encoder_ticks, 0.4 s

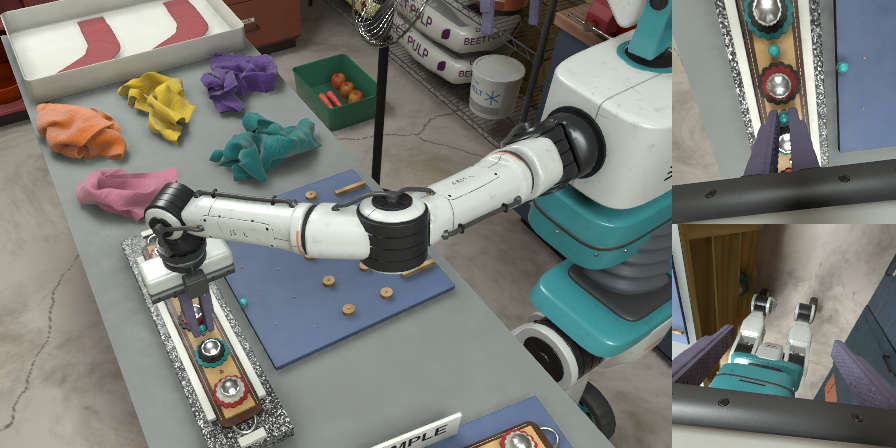R joints 118 22 -96 74 -47 106 -122, 425 -85 280, -29 12 -95, -2 -99 -12, 128. L joints 46 104 -61 65 105 -82 -42, 239 743 67, 0 0 -100, -8 -100 0, 13. Torso joints 353. Base. Camera -399 908 923, 59 -40 -71, -56 -83 0
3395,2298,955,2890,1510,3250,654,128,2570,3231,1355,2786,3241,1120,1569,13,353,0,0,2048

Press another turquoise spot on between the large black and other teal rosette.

3395,2298,955,2889,1510,3250,654,128,2567,3225,1336,2784,3249,1141,1567,0,353,0,0,2048
